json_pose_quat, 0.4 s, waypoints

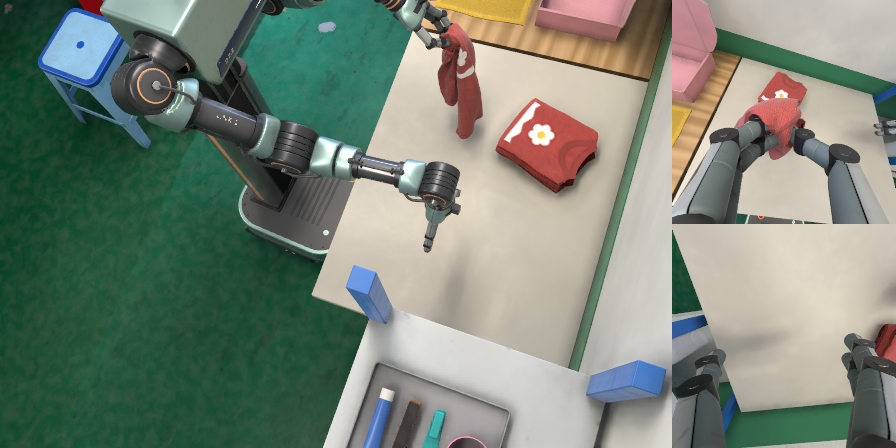R 607 -131 240, 0 0 -100, 0 100 0, 126, tips 0 -75 146, 12 74 147, -12 74 147. L 471 236 374, 73 2 -68, 20 -96 18, 0, tips 0 7 143, 12 -8 145, -12 -9 145. Base. Camera 796 -547 1695, -27 20 -94, 89 42 -16
{"right": {"position": [0.607, -0.131, 0.240], "rotation": [0.001, 0.000, -1.000, 0.000], "gripper": 0.126, "thumb": [0.000, -0.075, 0.146], "index": [0.012, 0.074, 0.147], "middle": [-0.012, 0.074, 0.147]}, "left": {"position": [0.471, 0.236, 0.374], "rotation": [0.043, 0.909, 0.126, 0.395], "gripper": 0.000, "thumb": [0.000, 0.007, 0.143], "index": [0.012, -0.008, 0.145], "middle": [-0.012, -0.009, 0.145]}, "base": [0.000, 0.000, 0.000]}

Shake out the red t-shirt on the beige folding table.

{"right": {"rotation": [0.002, 0.000, -1.000, 0.000]}, "left": {"position": [0.487, 0.218, 0.422], "rotation": [0.047, 0.883, 0.074, 0.461], "thumb": [0.000, -0.011, 0.132], "index": [0.012, 0.006, 0.138], "middle": [-0.012, 0.006, 0.138]}}
